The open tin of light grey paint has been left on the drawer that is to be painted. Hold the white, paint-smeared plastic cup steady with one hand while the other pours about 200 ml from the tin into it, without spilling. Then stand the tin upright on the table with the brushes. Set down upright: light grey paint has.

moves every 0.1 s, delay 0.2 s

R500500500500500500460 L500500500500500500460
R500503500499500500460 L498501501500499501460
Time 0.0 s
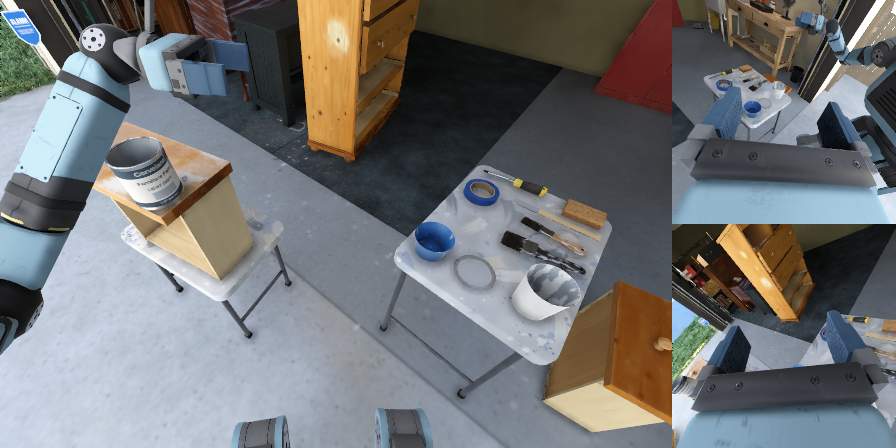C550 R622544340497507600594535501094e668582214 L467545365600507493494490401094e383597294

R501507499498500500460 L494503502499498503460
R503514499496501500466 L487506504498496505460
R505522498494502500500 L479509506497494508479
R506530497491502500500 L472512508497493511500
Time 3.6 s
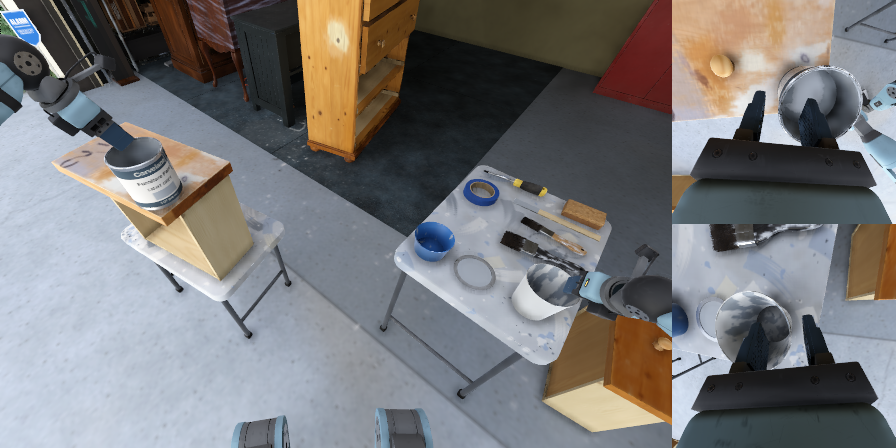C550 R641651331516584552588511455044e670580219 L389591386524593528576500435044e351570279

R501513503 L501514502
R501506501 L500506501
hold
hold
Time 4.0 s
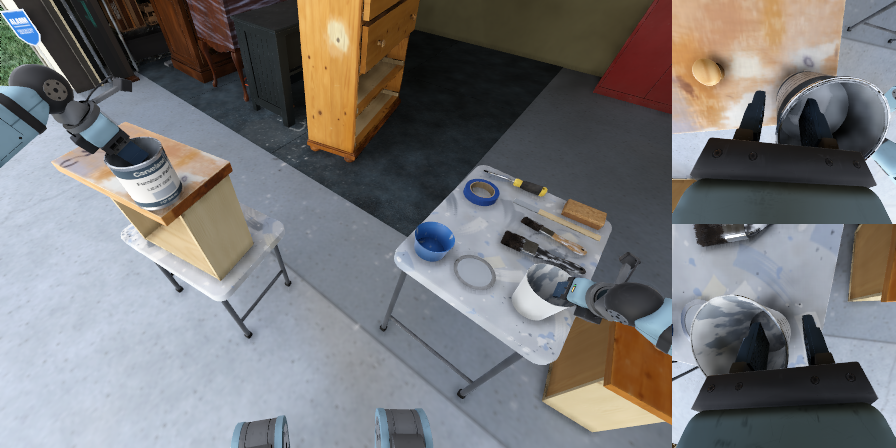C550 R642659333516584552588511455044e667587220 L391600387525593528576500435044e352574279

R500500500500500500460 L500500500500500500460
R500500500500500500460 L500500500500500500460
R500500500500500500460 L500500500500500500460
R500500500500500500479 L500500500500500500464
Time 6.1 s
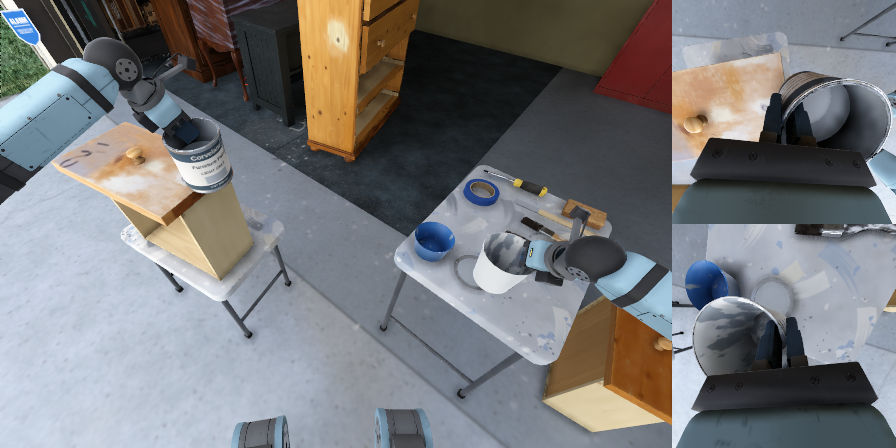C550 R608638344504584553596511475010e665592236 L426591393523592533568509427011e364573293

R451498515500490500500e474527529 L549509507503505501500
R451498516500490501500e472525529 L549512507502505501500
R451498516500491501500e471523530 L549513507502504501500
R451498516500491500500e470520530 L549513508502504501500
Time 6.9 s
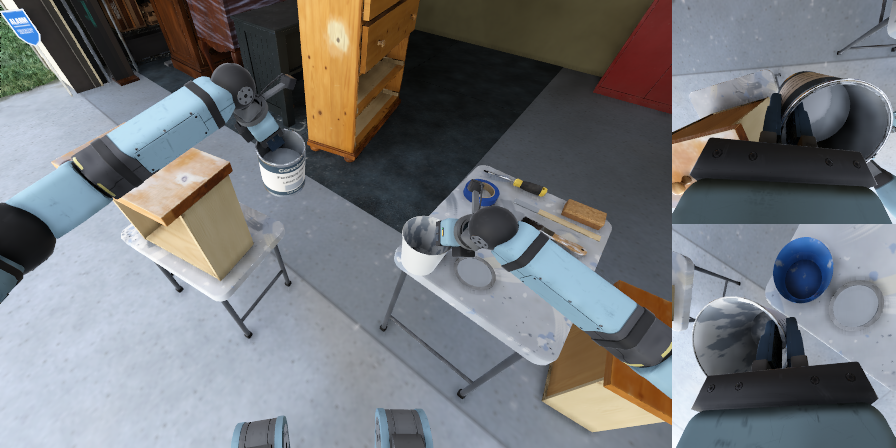C550 R564636358489584552599511503010e640615263 L470603402522590538556521420011e391578310

R453498515501491500500 L547512506503505501500
R455497515501492501500 L543509503503504501500
R462497512500493501500 L535506497504503503500
R472498508500494500500 L527501491507502504500e518512498
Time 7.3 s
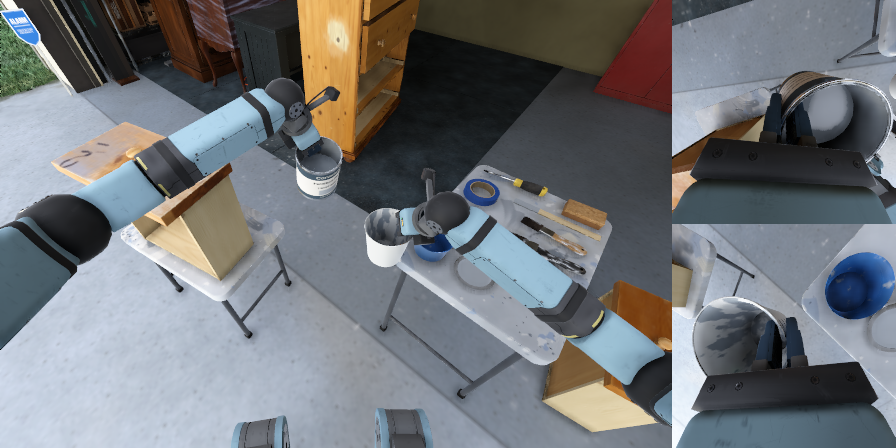C550 R542635365482584551598511517010e625619276 L491609406521588542550527418011e408580316

R483499504 L519498485508501503500e511519493
R492499502500499500500 L512496482508501503500e505520491
R497499500500499501500 L507494486507500503500e503517491
L504496490504500502500e504513493
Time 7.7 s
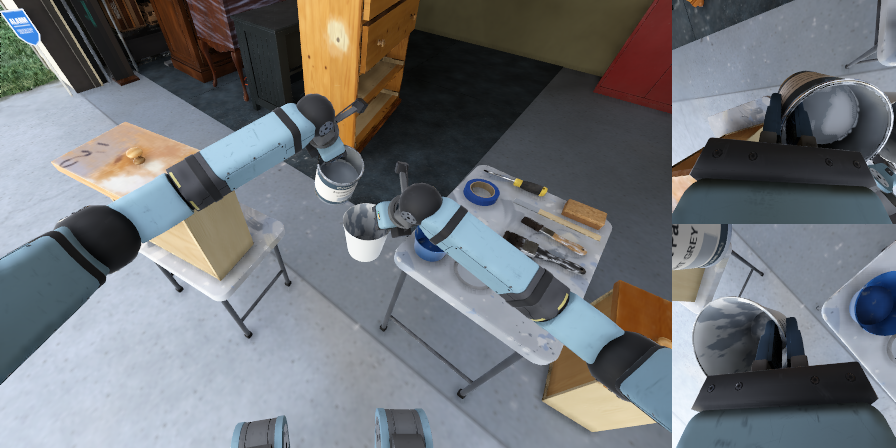C550 R531635368478584549597511524010e616620283 L502610402517584551546539420011e417585315

L503497494e502507496
hold
hold
L500497499500500500500
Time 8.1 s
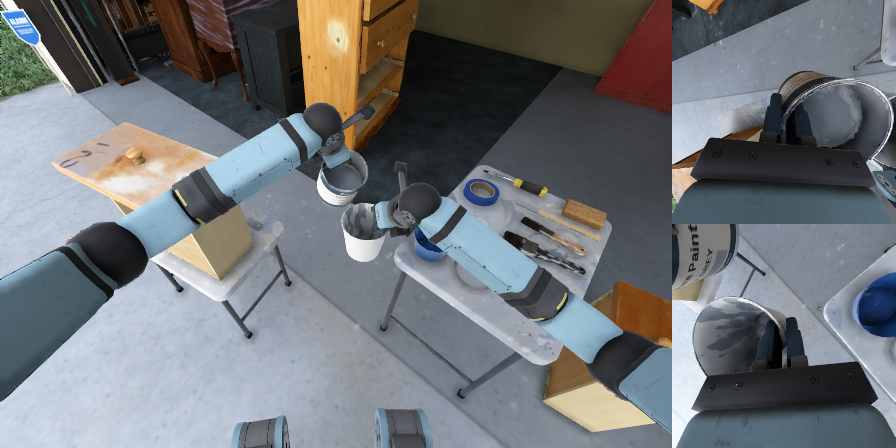C550 R531635368477584549596512525010e616620284 L504610398515582556544545422011e418590312

hold
hold
hold
hold
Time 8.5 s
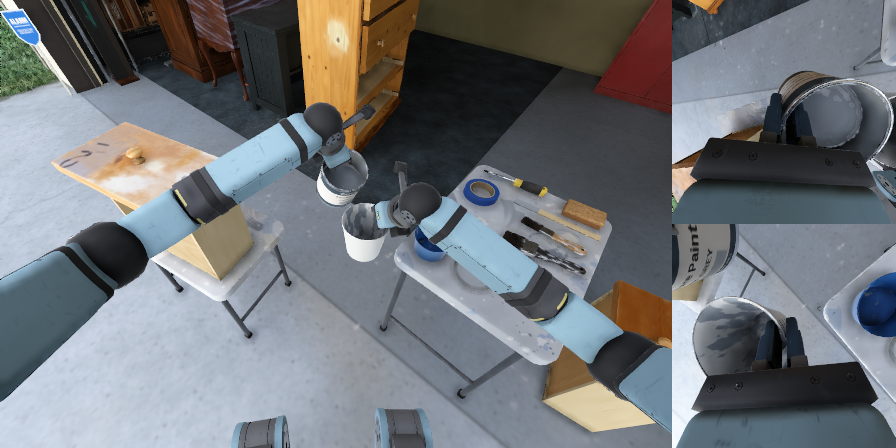C550 R531635368477584549596512524010e616620284 L504610398515582556544545423011e418591312

hold
hold
hold
hold
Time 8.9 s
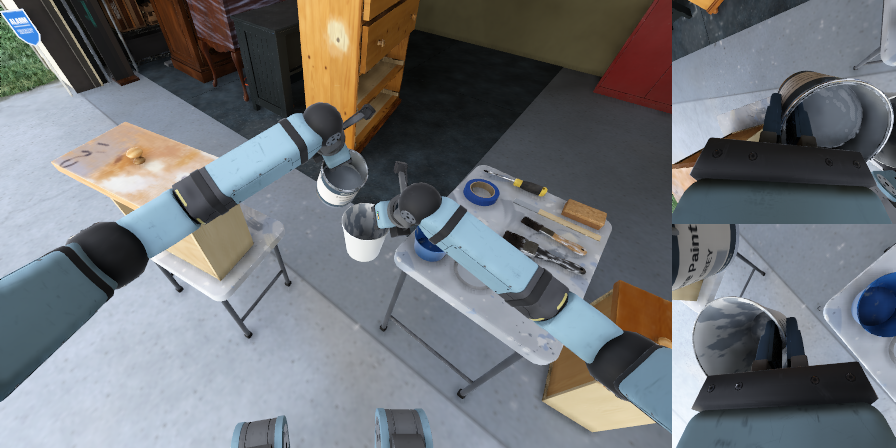C550 R531635368477584549596512524010e616620284 L504610398515582556544545423011e418591312

hold
hold
hold
hold
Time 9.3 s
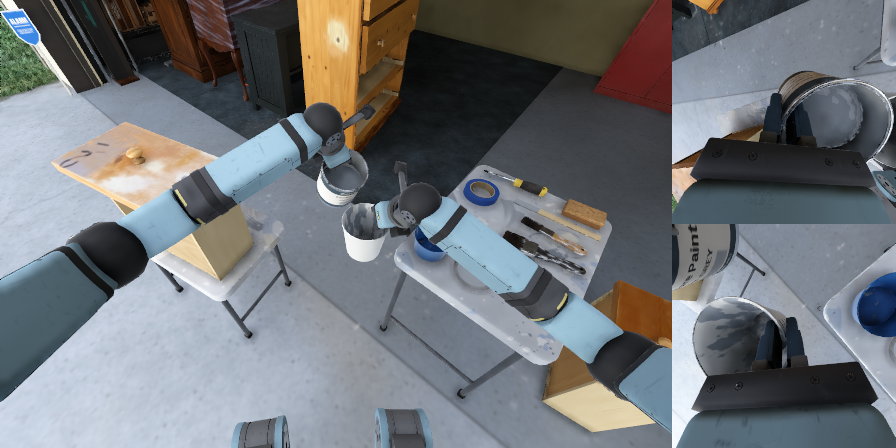C550 R531635368477584549596512524010e616620284 L504610398515582556544545423011e418591312

hold
hold
hold
hold
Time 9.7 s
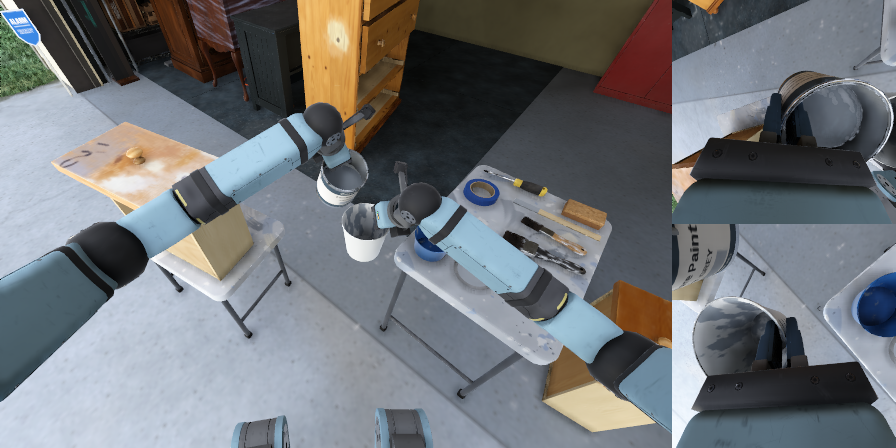C550 R531635368477584549596512524010e616620284 L504610398515582556544545423011e418591312

hold
hold
hold
hold
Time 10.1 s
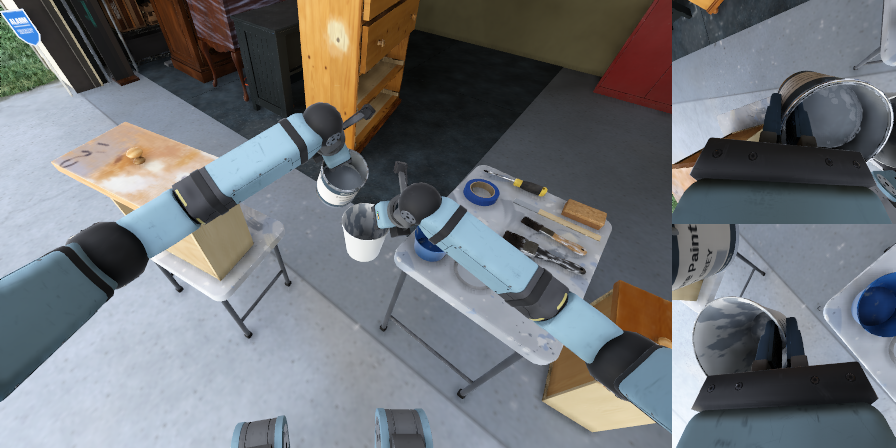C550 R531635368477584549596512524010e616620284 L504610398515582556544545423011e418591312

hold
hold
hold
hold
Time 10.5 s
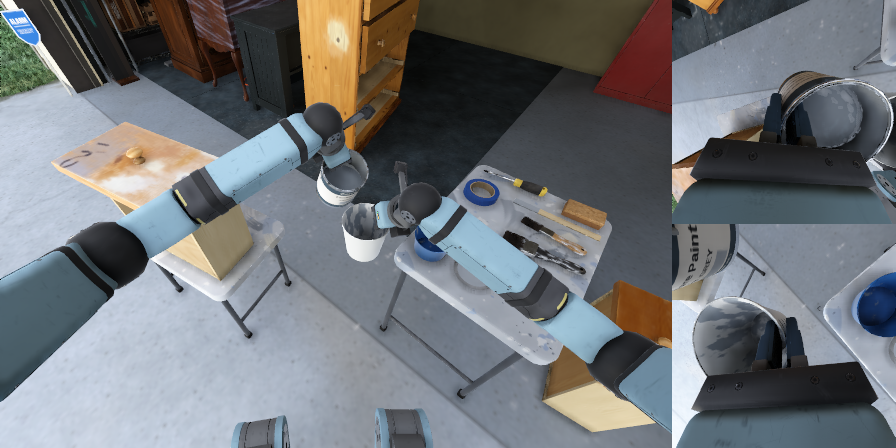C550 R531635368477584549596512524010e616620284 L504610398515582556544545423011e418591312

hold
hold
hold
hold
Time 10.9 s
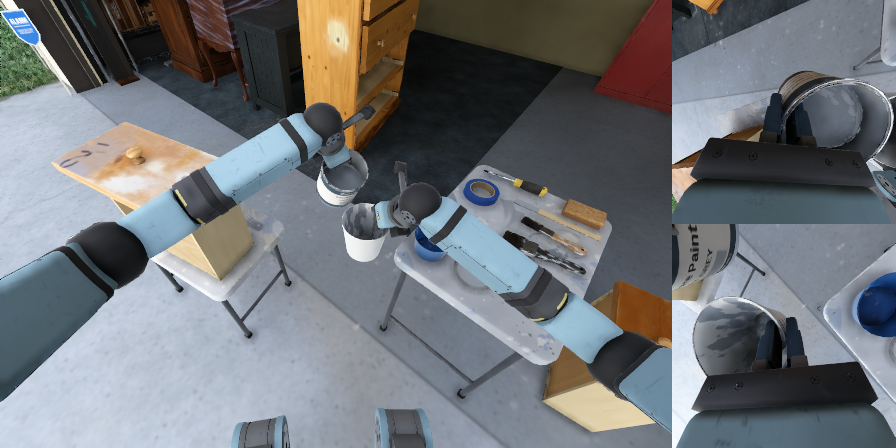C550 R531635368477584549596512524010e616620284 L504610398515582556544545423011e418591312

hold
hold
hold
hold
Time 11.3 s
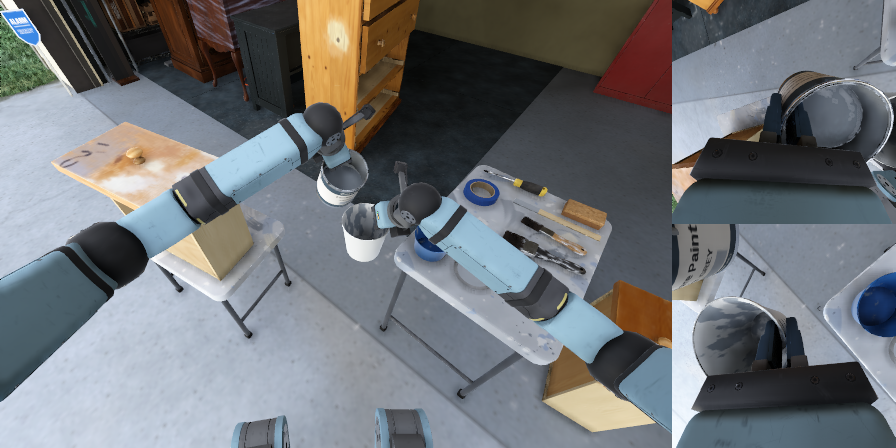C550 R531635368477584549596512524010e616620284 L504610398515582556544545422011e418591312

hold
hold
hold
hold
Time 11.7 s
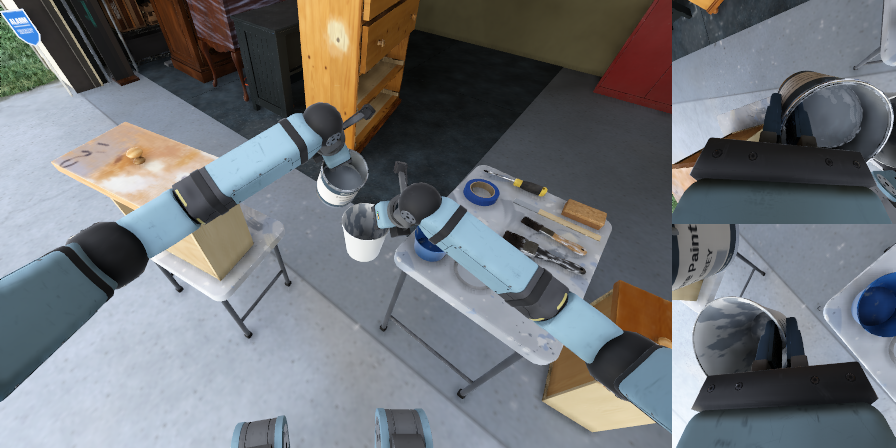C550 R531635368477584549596512524010e616620284 L504610398515582556544545423011e418591312

hold
hold
hold
hold
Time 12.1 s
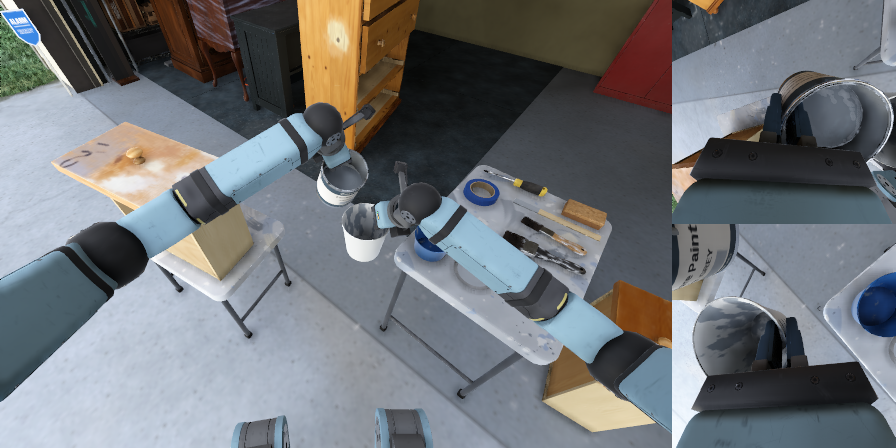C550 R531635368477584549596512524010e616620284 L504610398515582556544545422011e418591312

hold
hold
hold
hold
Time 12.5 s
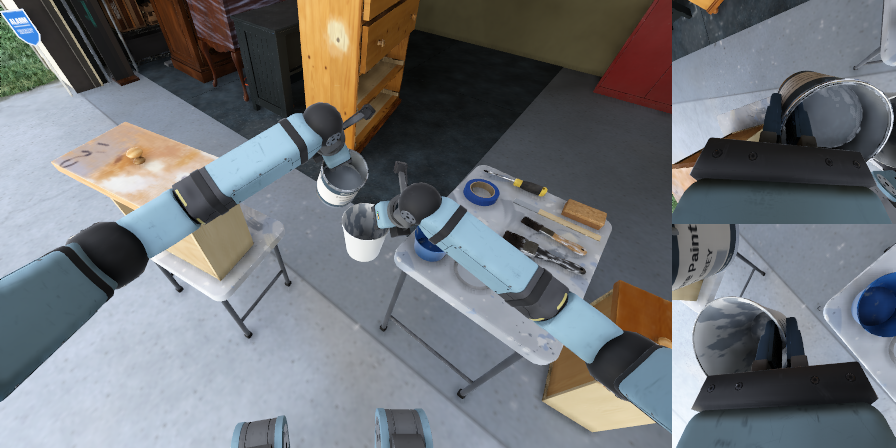C550 R531635368477584549596512524010e616620284 L504610398515582556544545423011e418591312

hold
hold
hold
hold
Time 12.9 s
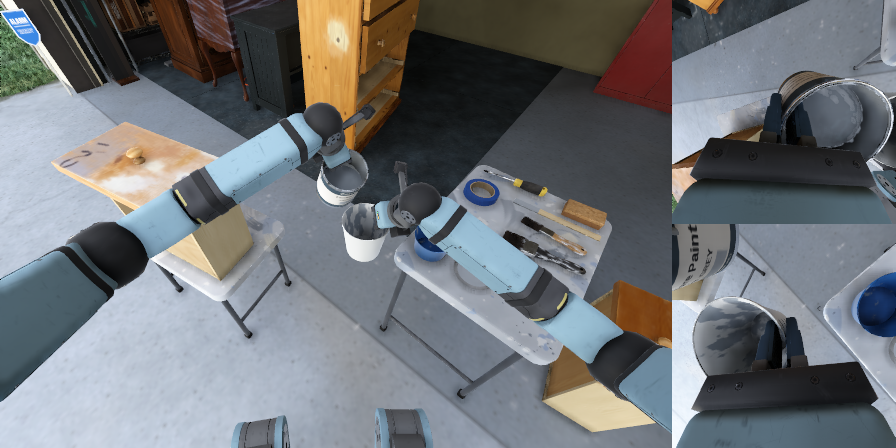C550 R531635368477584549596512524010e616620284 L504610398515582556544545422011e418591312

hold
hold
hold
hold
